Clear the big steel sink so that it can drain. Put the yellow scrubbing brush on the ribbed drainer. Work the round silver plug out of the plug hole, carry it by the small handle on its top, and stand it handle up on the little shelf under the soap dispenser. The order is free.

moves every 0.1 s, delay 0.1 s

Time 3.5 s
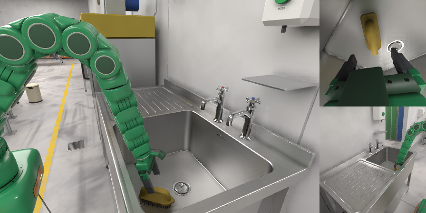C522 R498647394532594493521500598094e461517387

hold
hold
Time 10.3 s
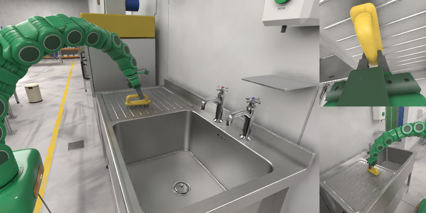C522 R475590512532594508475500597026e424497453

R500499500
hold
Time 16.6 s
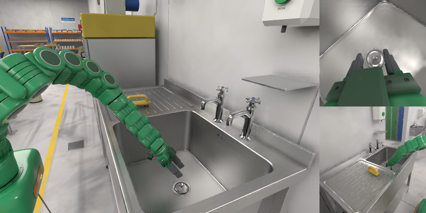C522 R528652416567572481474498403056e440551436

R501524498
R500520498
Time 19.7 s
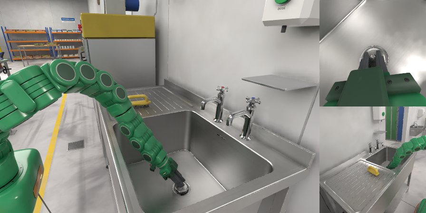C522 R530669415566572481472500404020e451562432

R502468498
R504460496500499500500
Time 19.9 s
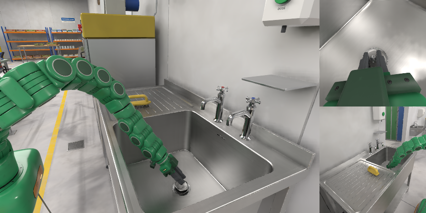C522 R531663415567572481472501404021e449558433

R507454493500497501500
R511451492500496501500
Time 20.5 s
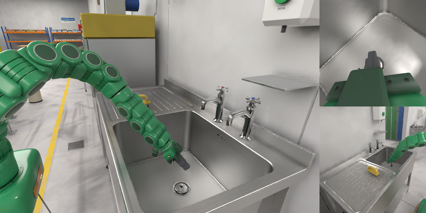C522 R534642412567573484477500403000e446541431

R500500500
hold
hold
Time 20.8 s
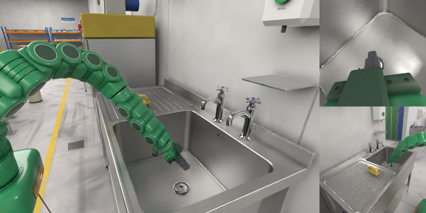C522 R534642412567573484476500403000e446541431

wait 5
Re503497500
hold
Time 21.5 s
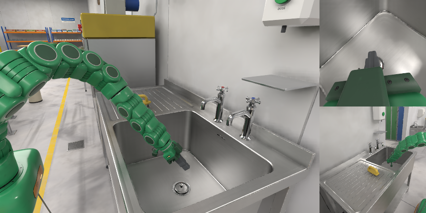C522 R534642412567573484476500403000e446541431

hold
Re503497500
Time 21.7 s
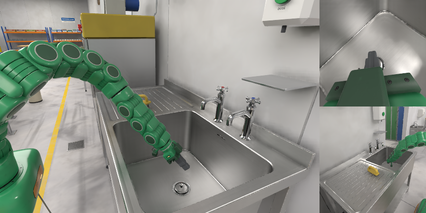C522 R534642412567573484476500403000e447541431

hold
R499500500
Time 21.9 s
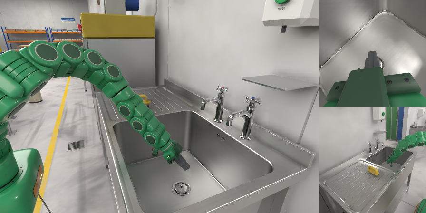C522 R534642412567573484476500403000e447540431

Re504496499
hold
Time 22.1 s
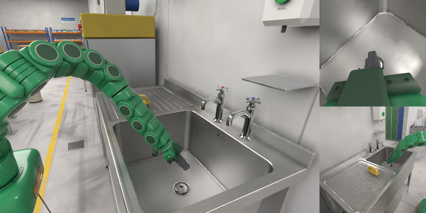C522 R534642412567573484476500403000e448540431

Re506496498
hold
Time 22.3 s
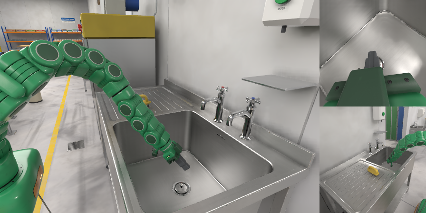C522 R534642412567573484476500403000e449539431

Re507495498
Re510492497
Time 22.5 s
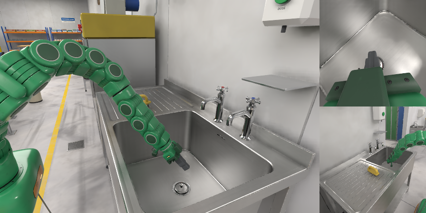C522 R534642412567573484476500403000e450538431

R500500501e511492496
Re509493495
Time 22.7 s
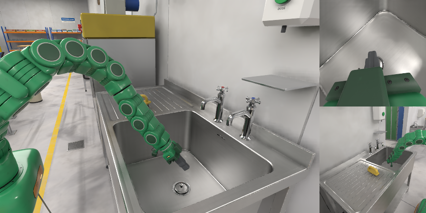C522 R534642412567573484476500403000e452537430

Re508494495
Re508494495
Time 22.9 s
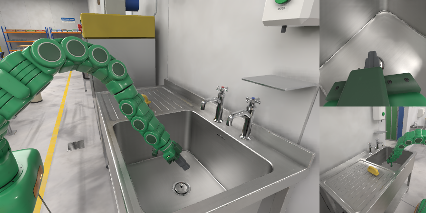C522 R534642412567573484476500403000e454535429

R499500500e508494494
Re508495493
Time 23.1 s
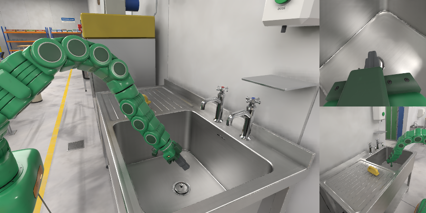C522 R534642412567573484476500403000e456534428

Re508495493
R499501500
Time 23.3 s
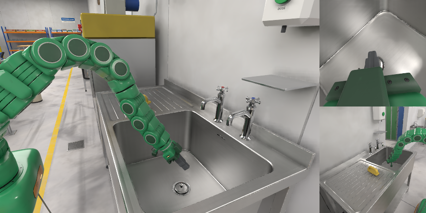C522 R534642412567572484476500403000e457533426

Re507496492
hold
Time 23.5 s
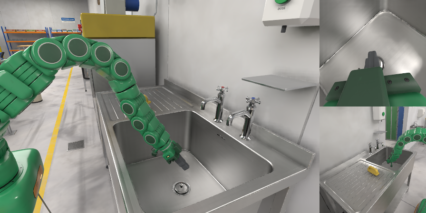C522 R534642412567572484476500403000e459532425

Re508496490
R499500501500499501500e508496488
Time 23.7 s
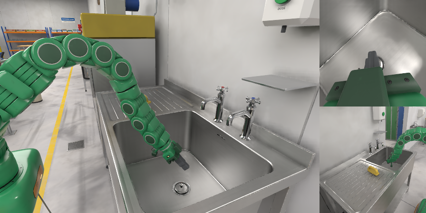C522 R534642412567572484476500403000e460531423

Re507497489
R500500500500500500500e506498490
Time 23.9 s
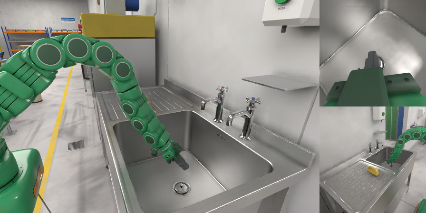C522 R534642412566573484477500403000e462531421

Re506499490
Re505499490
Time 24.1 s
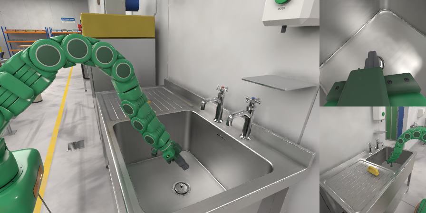C522 R534642412567573484477500403000e463530419

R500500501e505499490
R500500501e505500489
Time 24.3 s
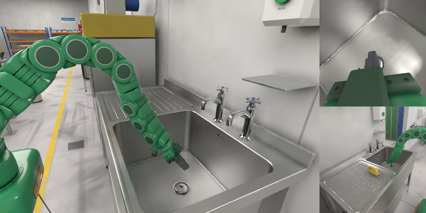C522 R534642412567573484476500403000e464530417

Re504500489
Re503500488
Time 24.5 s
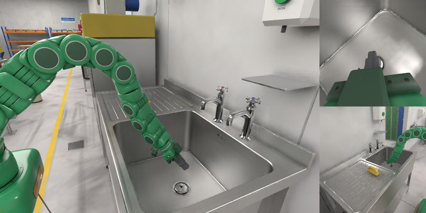C522 R534642412567573484477500403000e466530414

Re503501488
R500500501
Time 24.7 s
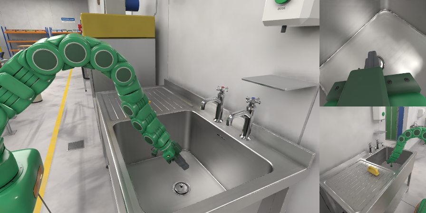C522 R534642412567573484476500403000e466530412

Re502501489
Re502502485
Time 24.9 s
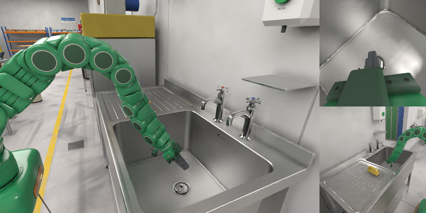C522 R534642412567573484476500403000e467530410

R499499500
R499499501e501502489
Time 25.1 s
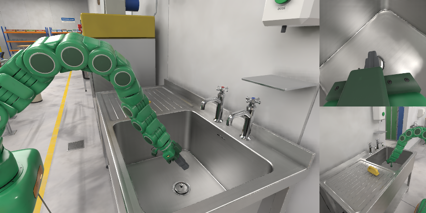C522 R534642412567573484476500403000e467531407

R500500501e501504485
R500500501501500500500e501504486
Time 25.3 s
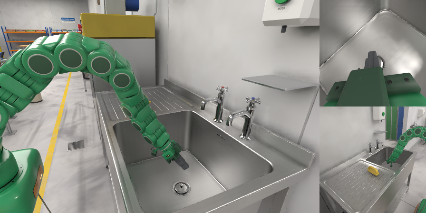C522 R534642412567573483476500403000e467531405

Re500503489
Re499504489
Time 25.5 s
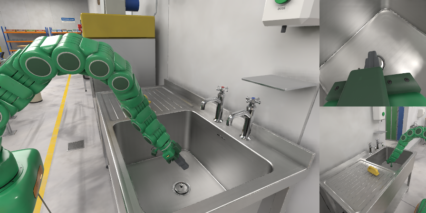C522 R534642412566573484476500403000e468532402

R500499501e499505489
R500500501500499500540e498505489
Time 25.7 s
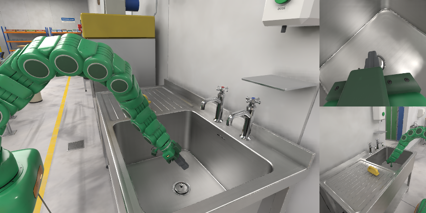C522 R534642412566573484476500403000e467533399

R496505502500497500540e499507490
R492511504500493501540e500509490
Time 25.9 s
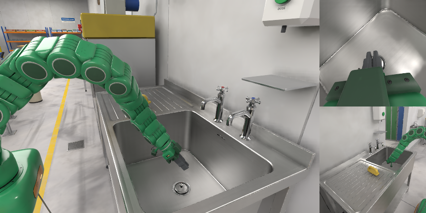C522 R534642412567573484477500403013e467534397

R488518506500490502536e501513489
R486523508500488501500e502517487
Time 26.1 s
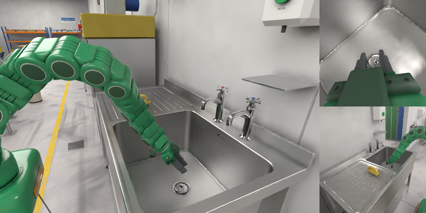C522 R532645413567574488483500401042e467536395

R487527507501490501500e503521491
R490528504
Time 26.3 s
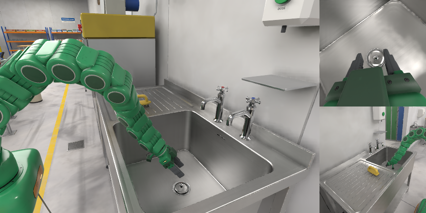C522 R529651415567574494492500400057e467539392

R494526502
R497522501
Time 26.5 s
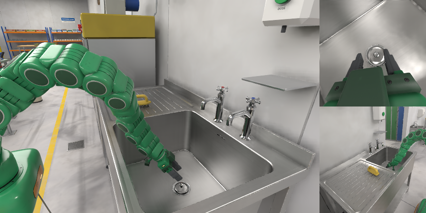C522 R527655415567574496494500400057e468544391

R499513500
R500504500
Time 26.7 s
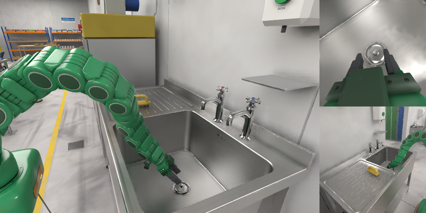C522 R526661416567575496494500400057e469549392

hold
hold
R501500499
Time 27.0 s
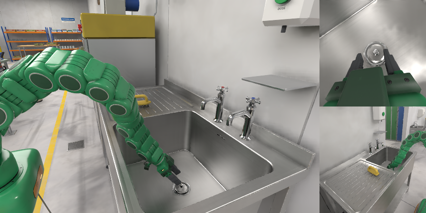C522 R526662416567574496494500400057e469550392

R504505498
R507511496
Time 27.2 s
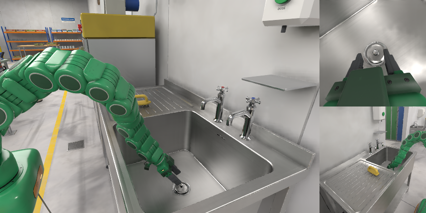C522 R527662415567574496494500400057e469550392

R509514495
R508515495
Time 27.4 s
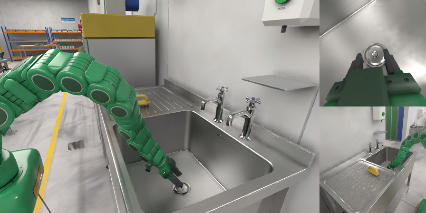C522 R529665414567574496494500400057e470552392

R506512496
R505508497
